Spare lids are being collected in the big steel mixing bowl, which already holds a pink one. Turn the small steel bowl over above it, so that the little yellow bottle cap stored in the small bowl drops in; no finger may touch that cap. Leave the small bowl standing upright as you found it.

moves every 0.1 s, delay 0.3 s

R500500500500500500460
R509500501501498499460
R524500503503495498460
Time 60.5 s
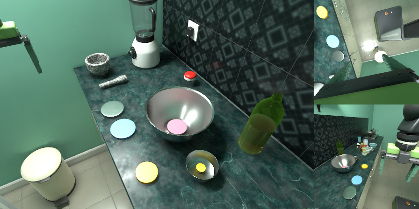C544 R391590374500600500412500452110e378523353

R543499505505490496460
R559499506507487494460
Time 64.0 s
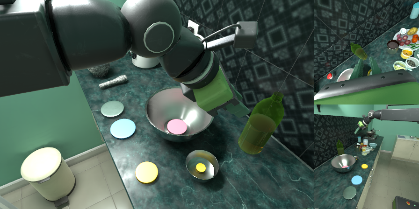C544 R541571321567571522513517402025e473523299

R500515500e499515500
R500520500e499521500
R500525500e500524501
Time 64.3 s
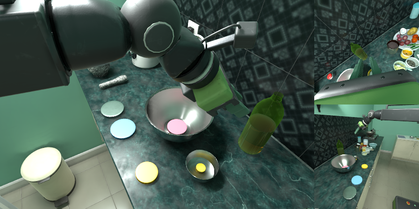C544 R541571321567571522513517402025e473524299

R500530500e501527501
R500535500e503529501
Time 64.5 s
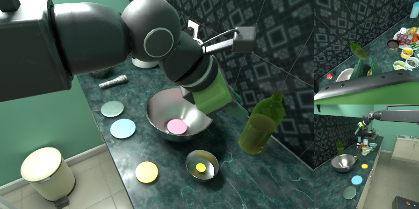C544 R541574321567571522513517402025e473527299

R500535500e503530501
R500534500e502530501
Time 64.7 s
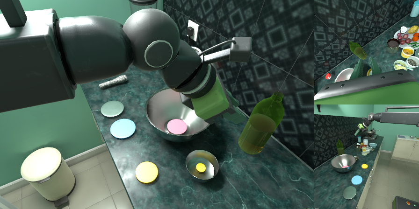C544 R541578321567571522513517402025e473532299

R500534499e501530501
R500533499e500530500
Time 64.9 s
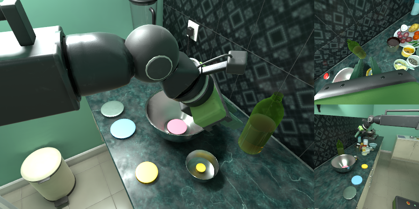C544 R541582321567571522513517402025e473534299

R500532499e500530500
R500532500e500530500
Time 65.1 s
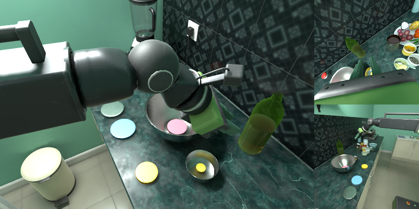C544 R541587321566572521513517402025e473539299

R500532500e500530501
R500532500e500530501
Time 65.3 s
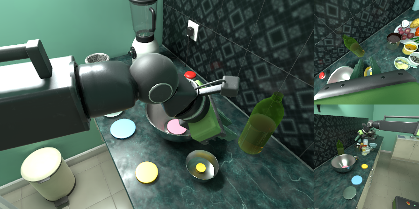C544 R541593321566572521513517402025e473544299

R500532500e500530501
R500533500e500530501
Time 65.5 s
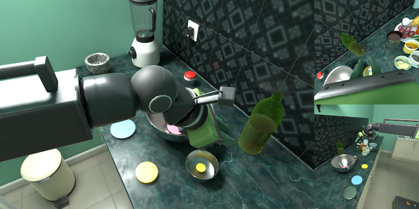C544 R541598321566572521513517402025e473549299

R500533500e500530501
R500532500e500530500
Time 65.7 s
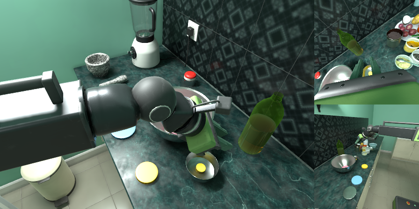C544 R541604321566572521513517402025e473557299

R500533500e501530500
R500533500e500530500
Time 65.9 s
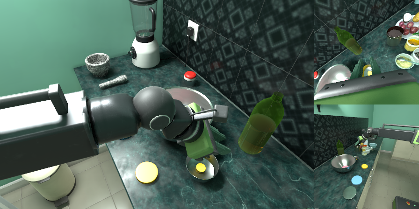C544 R541609321566572521513517402025e473562299

R500532499e500530500
R500532499e500530500
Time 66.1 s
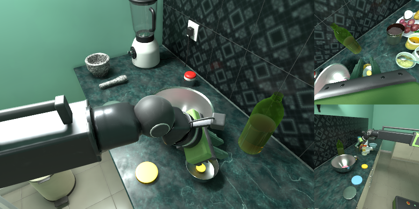C544 R541614321566572521513517402025e473567299

R500532499e500530500
R500533500e500530501
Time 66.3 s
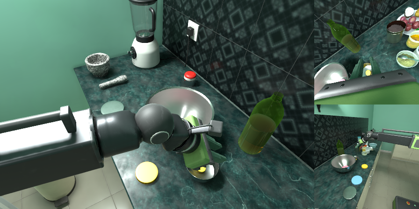C544 R541619321566572521513517402025e473572300

R500532500e500530501
R500532500e500530501
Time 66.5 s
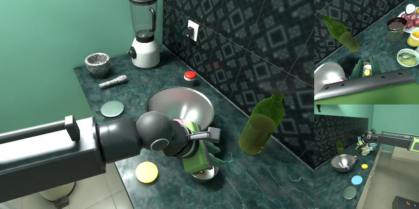C544 R541623321566572521513517402025e473574299

R500531500e499530500
R500529500e498530500
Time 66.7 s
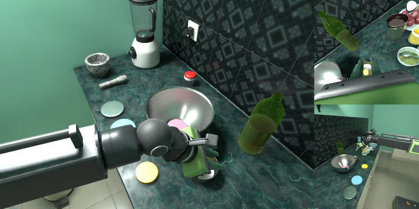C544 R541629321566572521513517402025e473582299

R500525500e497529499
R500520500e497523499
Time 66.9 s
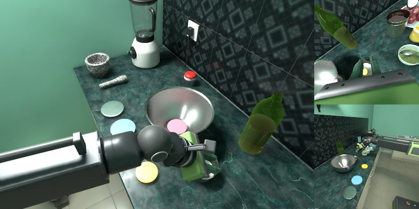C544 R541632321566572521513517402025e473584299

R500513500e498515500
R500507500e499508500
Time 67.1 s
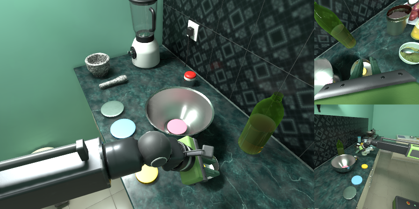C544 R541637321566572521513517402025e473589299

hold
hold
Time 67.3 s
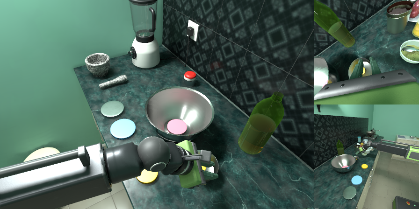C544 R541641321567571522513517402025e473594299

hold
hold
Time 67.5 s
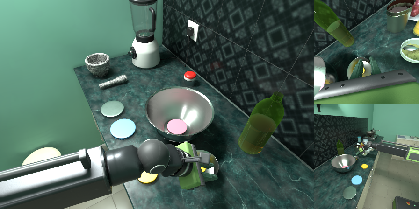C544 R541643321567571522513517402025e472595299

R500505499e499505500
R500513499e499513500
R500522499e500521500
R500528500e500527501
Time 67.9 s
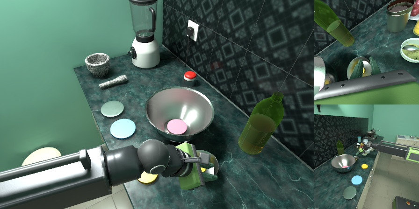C544 R541643321567571522513517402025e472595299

R500528500e499529500
R500523500e499524500
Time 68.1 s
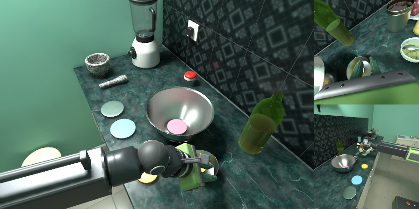C544 R541644321567571522513517402025e472597299

Re499515500
hold
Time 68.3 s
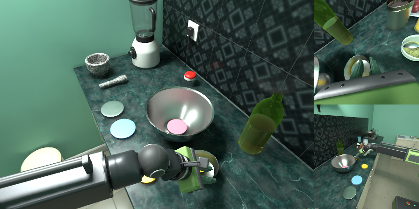C544 R541650321567571522513517402025e472603299

hold
R500500500
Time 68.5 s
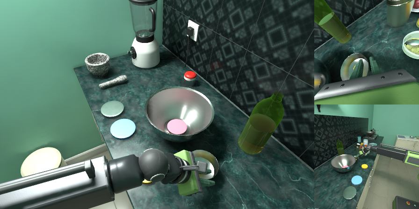C544 R541653321567571522513517402025e472605299

hold
hold
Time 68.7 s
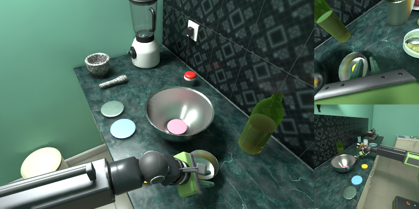C544 R541654321567571522513517402025e472607299

R500500500500500500475
hold
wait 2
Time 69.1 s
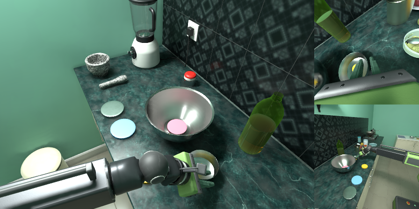C544 R541654321567571522513517402025e472607299

hold
hold
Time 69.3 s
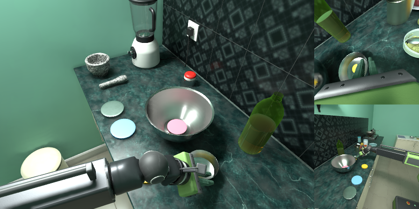C544 R541654321567571522513517402007e472607299

R500499500
R500495500e499495500
R500486500e499487500
R500476500e499478500
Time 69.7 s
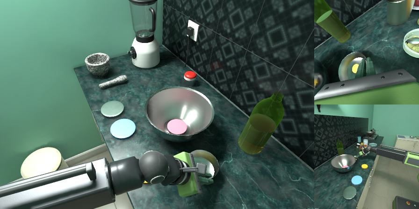C544 R541654321567571522513517402007e472607299

R500468499e497472499
R500463499e496470498
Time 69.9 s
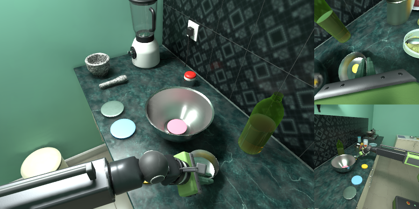C544 R541653321567571522513517402007e472606299

R500464499e496470499
R500465500e497470499
